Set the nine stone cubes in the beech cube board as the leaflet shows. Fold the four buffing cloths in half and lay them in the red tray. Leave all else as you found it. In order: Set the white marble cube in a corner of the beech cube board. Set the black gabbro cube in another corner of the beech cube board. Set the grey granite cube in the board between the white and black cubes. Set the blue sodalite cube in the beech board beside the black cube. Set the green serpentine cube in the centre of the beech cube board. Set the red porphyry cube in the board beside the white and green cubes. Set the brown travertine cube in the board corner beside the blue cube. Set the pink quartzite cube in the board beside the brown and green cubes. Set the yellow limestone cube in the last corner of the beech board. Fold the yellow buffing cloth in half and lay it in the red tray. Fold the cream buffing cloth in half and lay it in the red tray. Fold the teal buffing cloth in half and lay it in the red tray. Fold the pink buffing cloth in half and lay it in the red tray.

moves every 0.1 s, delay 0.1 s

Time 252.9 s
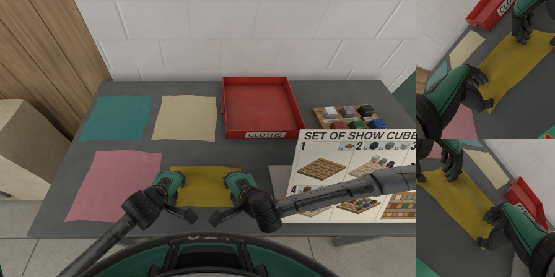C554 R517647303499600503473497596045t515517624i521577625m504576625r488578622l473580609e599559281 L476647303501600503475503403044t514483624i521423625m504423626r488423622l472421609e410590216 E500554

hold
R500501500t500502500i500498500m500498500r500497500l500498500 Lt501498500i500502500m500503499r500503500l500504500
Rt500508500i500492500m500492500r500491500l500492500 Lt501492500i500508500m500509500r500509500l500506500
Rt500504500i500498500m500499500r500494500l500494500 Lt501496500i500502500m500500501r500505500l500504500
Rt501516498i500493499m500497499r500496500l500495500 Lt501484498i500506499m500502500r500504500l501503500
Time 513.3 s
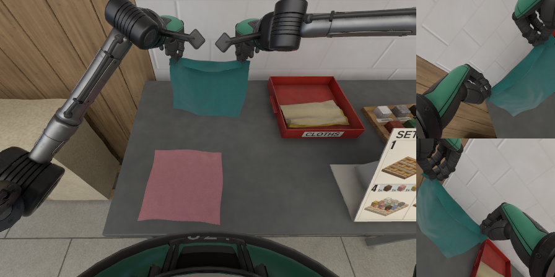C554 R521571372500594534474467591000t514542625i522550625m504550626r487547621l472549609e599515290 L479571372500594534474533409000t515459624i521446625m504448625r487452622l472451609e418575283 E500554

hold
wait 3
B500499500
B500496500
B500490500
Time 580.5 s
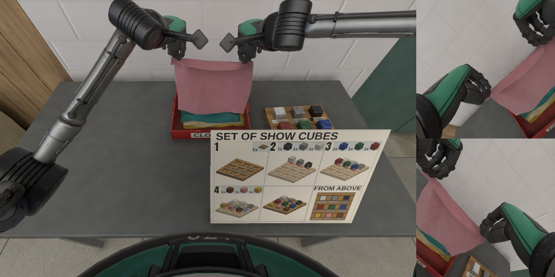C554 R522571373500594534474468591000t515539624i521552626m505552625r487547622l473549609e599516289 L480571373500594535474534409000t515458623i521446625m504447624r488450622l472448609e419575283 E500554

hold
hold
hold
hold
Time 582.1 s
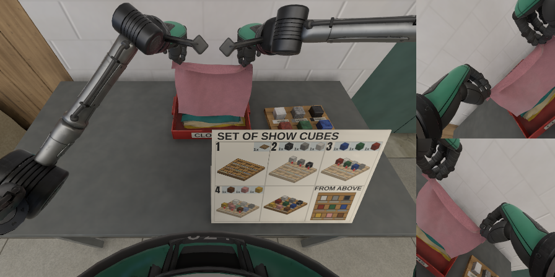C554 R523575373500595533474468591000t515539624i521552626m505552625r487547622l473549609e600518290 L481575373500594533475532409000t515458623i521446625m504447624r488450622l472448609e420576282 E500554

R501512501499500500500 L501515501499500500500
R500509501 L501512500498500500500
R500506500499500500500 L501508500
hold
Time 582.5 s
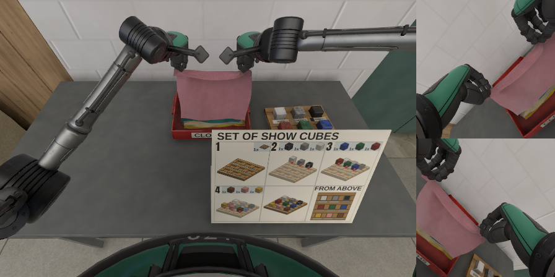C554 R523579374500595531474470592000t515539624i521552626m505552625r487547622l473549609e599520290 L481581373500595531475530408000t515458623i521446625m504447624r488450622l472448609e420578281 E500554

hold
hold
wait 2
R499499500 L499499500
hold
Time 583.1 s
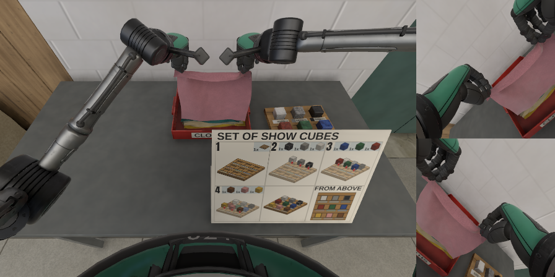C554 R523580374500595531474470592000t515539624i521552626m505552625r487547622l473549609e599520291 L481582373500595531474530408000t515458623i521446625m504447624r488450622l472448609e420578281 E500554

hold
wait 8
R498506501 L499506501
R497513502 L498513502
R497517505500499501500 L496518503
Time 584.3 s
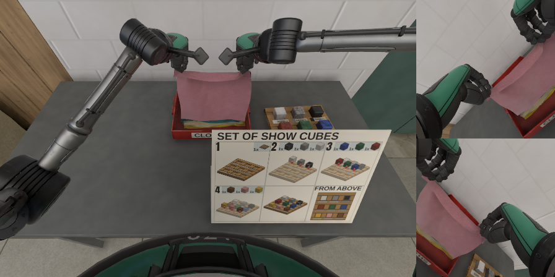C554 R522581374500595531474470592000t515539624i521552626m505552625r487547622l473549609e599521291 L481582374500595531474530408000t515458623i521446625m504447624r488450622l472448609e420578280 E500554

R497518509e494506505 L496519506
R498517513 L498517512
R500515517 L500515517
R501512519 L500512520
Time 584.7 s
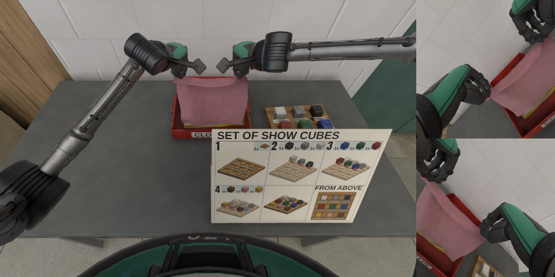C554 R521588378499595531474470592000t515539624i521552626m505552625r487547622l473549609e596523294 L480590377500595531474530408000t515458623i521446625m504447624r488450622l472448609e420580279 E500554

R500512519 L500512520
R500513519 L500512519
R500512519 L500512519
R500513517501500499500 L500513518
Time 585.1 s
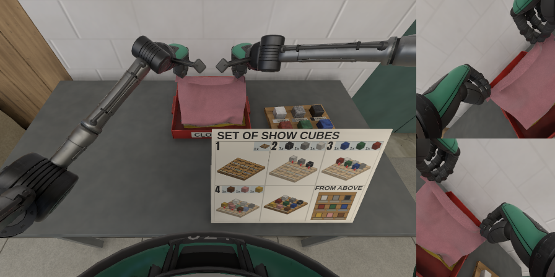C554 R521593385499595531474470592000t515539624i521552626m505552625r487547622l473549609e590527297 L479595384500595531474530408000t515458623i521446625m504447624r488450622l472448609e424578282 E500554

R500515516502500499500e487509506 L500515516501500500500
R500517515502500500500e486509506 L500516515502500500500
R500517515502500500500 L500517515502500500500
R500518514502500500500 L500518514502500500500
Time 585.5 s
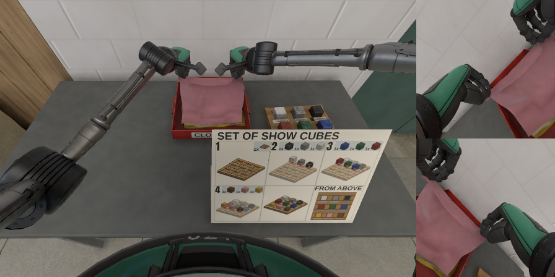C554 R521601394500595532473469591000t515539624i521552626m505552625r487547622l473549609e585531300 L479602393500595532474531408000t515458623i521446625m504447624r488450622l472448609e428577284 E500554

R500518514503500500500 L500517515503500500500
R500516516503500500500 L500517516503500500500
R499516517504500500500 L500517517503500500500
R499517516504500500500 L500518516504500500500
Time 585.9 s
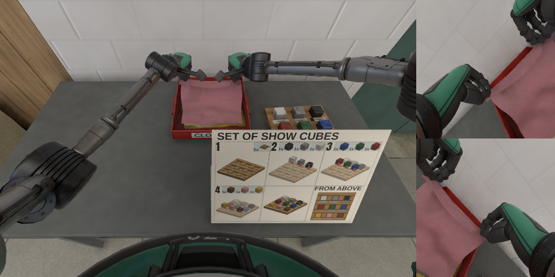C554 R521609401500594535473466590000t515539624i521552626m505552625r487547622l473549609e578538301 L480610400500594535474534409000t515458623i521446625m504447624r488450622l472448609e432576287 E500554

R500518514503500500500 L500518514504500500500
R500519509 L500519509
R500520503 L500519504
R500516501500500500500 L500516501499499500500
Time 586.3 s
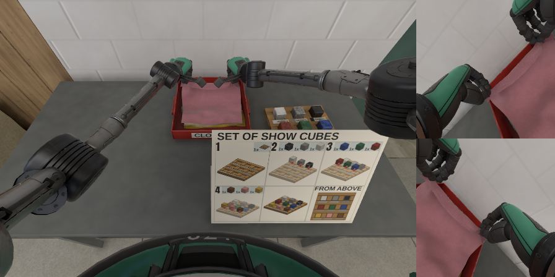C554 R521617407500592538473463589000t515539624i521552626m505552625r487547622l473549609e571546302 L480618406500592539474537411000t515458623i521446625m504447624r488450622l472448609e438574289 E500554

R500510500499500500500 L500511500
R500505500499500500500 L500505500499500500500
hold
hold
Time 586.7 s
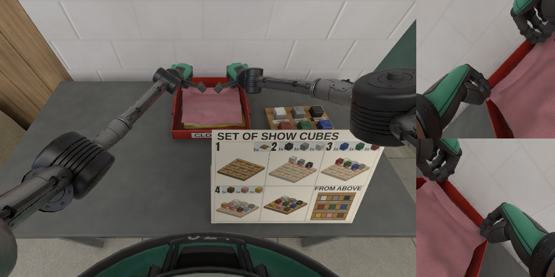C554 R521622407500593537474464589000t515539624i521552626m505552625r487547622l473549609e567549302 L479624407500593538475536410000t515458623i521446625m504447624r488450622l472448609e440573290 E500554

hold
hold
R501501496498500500500 L500501496498500500500
R501504491495500500500 L500502491495500500500
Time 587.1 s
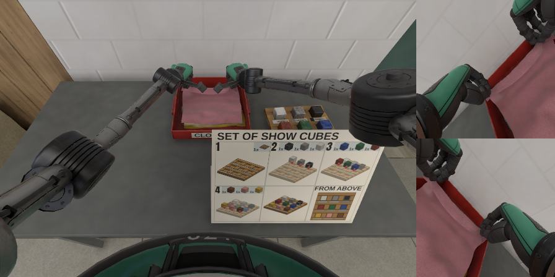C554 R521623407499593537474464590000t515539624i521552626m505552625r487547622l473549609e567549302 L480624407500593537475536410000t515458623i521446625m504447624r488450622l472448609e440573290 E500554

R501505487492500500500e504487503 L501502486492500500500
R502506484491501500500e504484503 L501503483491501500500
R502506482490501500500e505486502 L501503483491501500500
R502505482490500499500e505488502 L500503483491500500500
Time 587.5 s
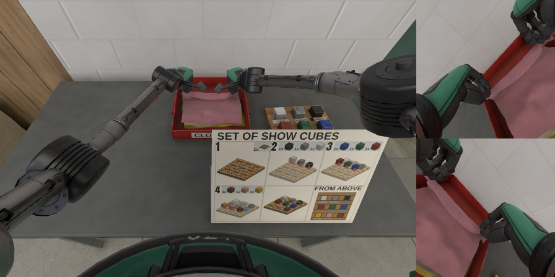C554 R521625400499596526474474593000t515539624i521552626m505552625r487547622l473549609e569545303 L480625400500597526474525407000t515458623i521446625m504447624r488450622l472448609e438575289 E500554

R501505481491500499500e506490501 L500504482491500500500e492502497
R500504481492500500500e507491500 L500504482492500500500e492502497
R500503482493500500500e506492500 L500503483493500500500l500501500
R501505482493500500500 L501505483493500500500
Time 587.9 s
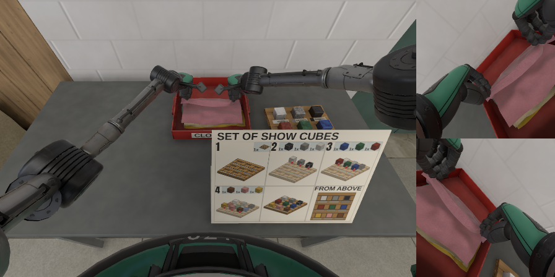C554 R522627392500599514474486596000t515539624i521552626m505552625r487547622l473549609e572541303 L480627392500599514474513404000t515458623i521446625m504447624r488450622l472448609e434576287 E500554

R500506482493500500500 L500505484494500500500
R500506483494500500500 L500506484495500500500
R500506487496500500500 L500506487496500500500
R500504491498500500500 L500505492497500500500
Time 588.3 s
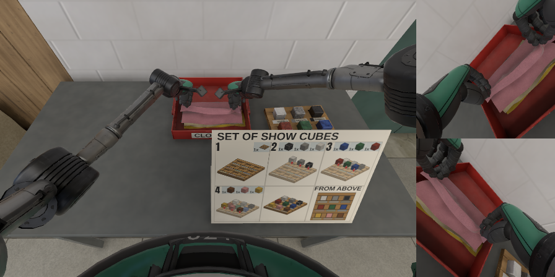C554 R522630385500600506474494596000t515539624i521552626m505552625r487547622l473549609e575539302 L480630385500600507474506404000t515458623i521446625m504447624r488450622l472448609e432578285 E500554

R500502495 L500502497
R500500498499500500500 L500500499499500500500
R500500500
hold
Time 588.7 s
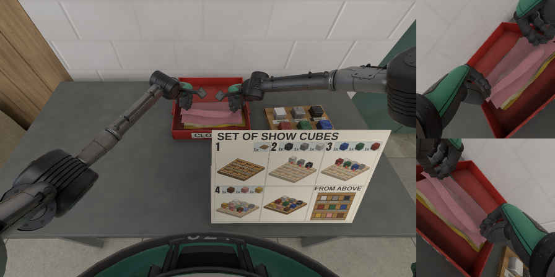C554 R522631383500600503474497596000t515539624i521552626m505552625r487547622l473549609e576539302 L480631383499600503474503403000t515458623i521446625m504447624r488450622l472449609e432579284 E500554

L500500500
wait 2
R500501499 L500501498
R500503499 L500504497
R500506499 L500506497
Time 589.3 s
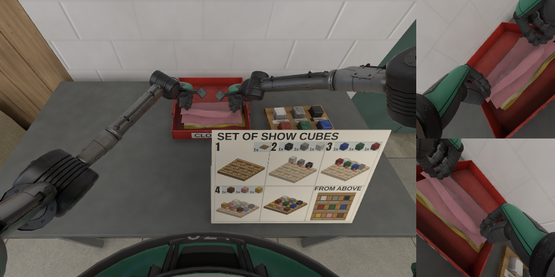C554 R522631383500600503474497596000t515539624i521552626m505552625r487547622l473549609e575539302 L480631383500600503474503403000t515458623i521446625m504447624r488450622l472449609e432579284 E500554

R500507499 L501507496500500499500
R500507498 L501507496
R500507498501500500500 L500507496
R500505499 L500506497
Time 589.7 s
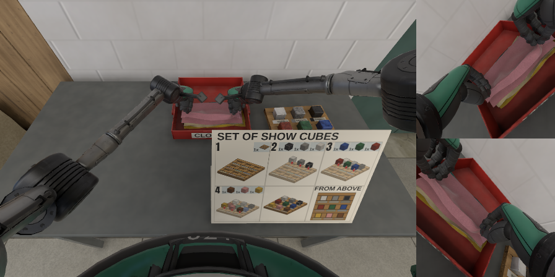C554 R522634382500600503474497596000t515539624i521552626m505552625r487547622l473549609e575541302 L480634381500600503474503403000t515458623i521446625m504447624r488450622l472449609e432580282 E500554

R500503499 L500504497
R500502499
hold
hold
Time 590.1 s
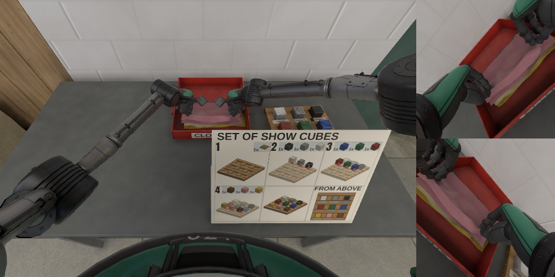C554 R522636382500600504474496596000t515539624i521552626m505552625r487547622l473549609e575543302 L480636380500600503474503403000t515458623i521446625m504447624r488450622l472449609e431581281 E500554

hold
Rt501505498i499496498m500499499r500501500l499502500 Lt500498499i500502499m500499500r500498500l500498500
Rt500499500i500503500m499505500r500508500l499505500 Lt500504501i500497500m500495501r499492500l499493501
Rt500492500i500512500m499511500r500513501l499517501 Lt500511501i500491500m500490501r499486500l500488501
Rt500489501i500514501m500512501r500515500l500513500 Lt500513502i500489501m500490501r500490500l501487500
Ri500510500m500508500r500511499l501512500 Lr500491500l502493499
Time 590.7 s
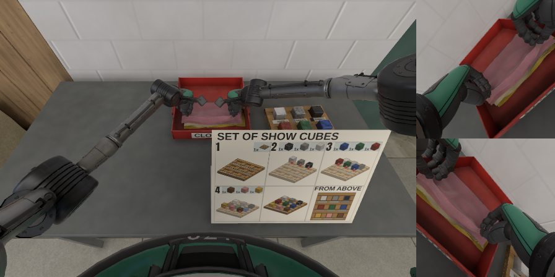C554 R522636382500600504474496596004t515537624i521555625m504557625r487554622l472555610e575543302 L480636380500600503474503403005t515462623i521443625m504442625r487443622l471442610e431581282 E500554

Rr500507499l501506499 Ll501495499
Li500499500m500499500r500497500
hold
hold
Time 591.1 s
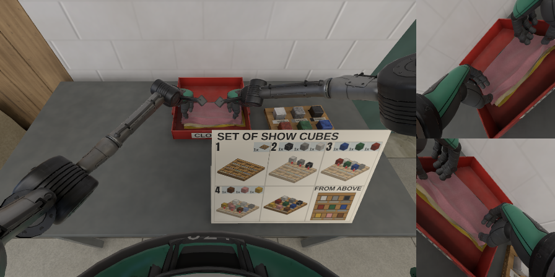C554 R522636382500600504474496596021t515529624i521565625m504565625r487565621l472567609e575543302 L480636380500600503474503403021t515471624i521435626m504435625r487435622l473433609e431581282 E500554

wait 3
R500496500t500495500i500505500m500505500r500505500l500505500 L500496500t500505500i500495500m500495500r500495500l500495500
R500492500t500490500i500511500m500511500r500510500l500511500 L500492500t500511500i500489500m500489500r500489500l500489500
R500488500t500485500i500516500m500515500r500513500l500514500e502489502 L500488500t500515500i500485500m500485500r500488500l500486500
R500486500t500483500i500517500m500517500r500514500l500517500 L500486500t500517500i500483500m500483500r500486500l500483500
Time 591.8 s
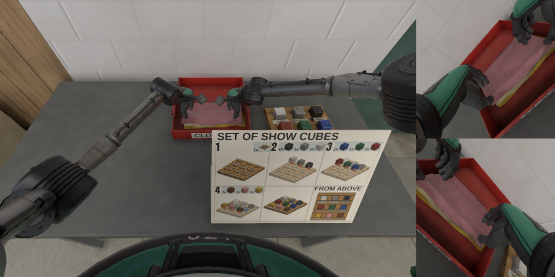C554 R522634382500600504474496596036t515522625i521572626m504573625r487573621l472576609e575542302 L480634380500600503474503403036t515479625i521427626m504427625r487427622l473425609e431581282 E500554

R500485500t500482500i500517500m500517500r500517500l500516498 L499486500t500518500i500483500m500483500r500484500l500484499
R501486500t500482500i500517500m500518500r500517500l500515496 L499485500501500501500t500518500i500483500m500482500r500481500l500486496
R500486499t500482499i500517499m500518500r501516500l500513495 L500485500t500518499i500483499m500482500r500483500l500488495
R500485498501500500500t500486498i500513499m500514500r501513500l500511495 L500485499501500500500t500514498i500487498m500486500r500487500l500492496
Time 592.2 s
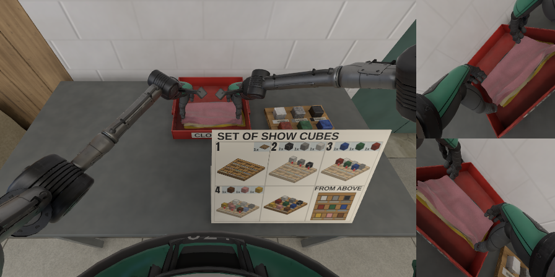C554 R522628382500600504474496596081t515499625i521595626m504595625r487594622l472596606e577537302 L480628380500600504474504403081t515501625i521405626m504405626r487406622l473406607e430580282 E500554

R501486498r500508500 L499486499501500500500r500492500l499493497
R501486498501500500500r500506500 L498486499502500500500r500494499l499494497
R501485497501500500500i500501500 L498485499i500499500
R502486497501500500500 L498486498501500500500r500498500
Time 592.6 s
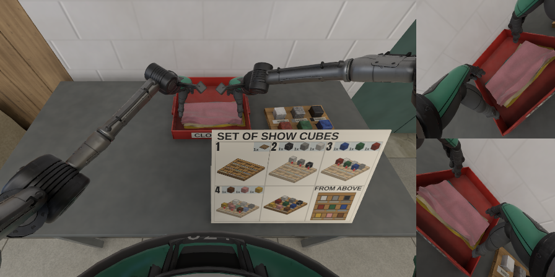C554 R522621381500600506474494596096t515488623i521604625m504606625r488606622l472604602e580533301 L479622380500600507474506404096t515512623i521395624m504394626r487394622l472397603e428580282 E500554

R502486497502500500500 L499486498501500500500
R502486497 L498486498501500500500
R503486497501500500500e506490498 L498486498502500500500
R502486498501500500500 L498485499
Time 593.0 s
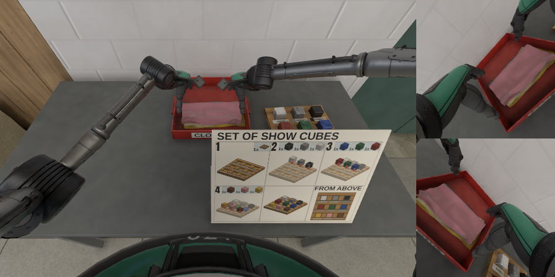C554 R523615380500600508474492596096t515488623i521606624m504606625r488607622l472605602e584530300 L479615379500600508474508404096t515512623i521394624m504394626r487393622l472395602e426580281 E500554

R502486499502500500500 L498486499501500500500
R502486499502500500500 L498486499502500500500
R503486498502500500500 L498485499502500500500
R503486498 L497486498502500500500
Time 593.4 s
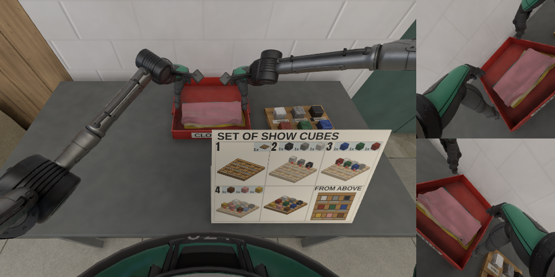C554 R524609379500599511474490596096t515488623i521606624m504606625r488607622l472605602e587527299 L478609379500599511474511404096t515512623i521394624m504394626r487393622l472395602e424579281 E500554

R502486499502500500500 L497486498502500500500
R503486499502500500500 L497486498502500500500e493496501
R503486499502500500500 L497486499502500500500
R503486499502500500500 L496486499502500500500
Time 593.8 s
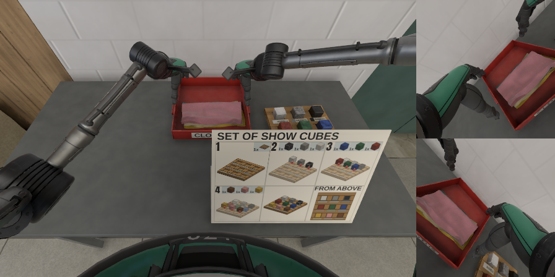C554 R526603379500599514474487596096t515488623i521606624m504606625r488607622l472605602e590524297 L477603378500599514474514404096t515512623i521394624m504394626r487393622l472395602e422578281 E500554

R503486498502500500500 L496486499502500500500
R503487498e505491497 L497486498
R503489499501500500500e504492497 L498489499501500500500
R502493500e502496498 L498493499501500500500
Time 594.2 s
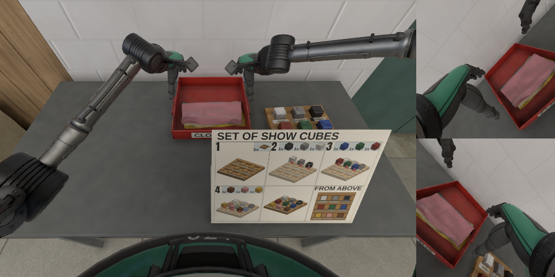C554 R527597378500599516474484595096t515488623i521606624m504606625r488607622l472605602e593521295 L475597378500599517474516405096t515512623i521394624m504394626r487393622l472395602e419577281 E500554

R501496500
L499499500
L500499500
hold
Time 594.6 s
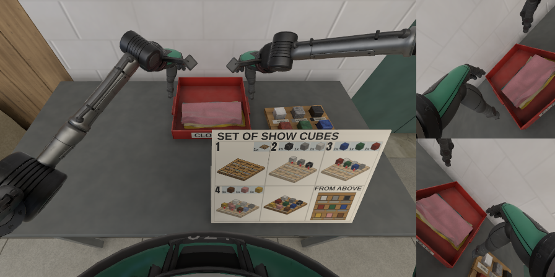C554 R527596378500599517474484595096t515488623i521606624m504606625r488607622l472605602e594520295 L475596378500598517474517405096t515512623i521394624m504394626r487393622l472395602e419577281 E500554

hold
hold
hold
hold
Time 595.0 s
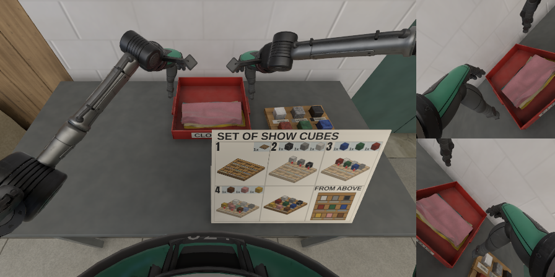C554 R527596378500599517474484595096t515488623i521606624m504606625r488607622l472605602e594520295 L475596378500598517474517405096t515512623i521394624m504394626r487393622l472395602e419577281 E500554

L500500500
hold
hold
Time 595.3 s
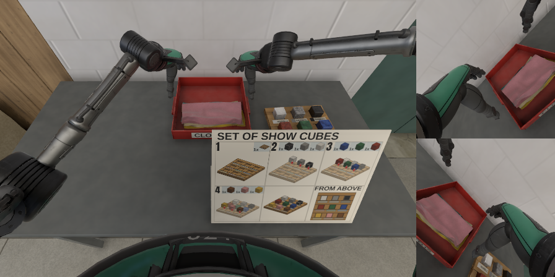C554 R527596378500599517474484595096t515488623i521606624m504606625r488607622l472605602e594520295 L475596378500598517474517405096t515512623i521394624m504394626r487393622l472395602e419577281 E500554

hold
hold
hold
hold
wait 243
done
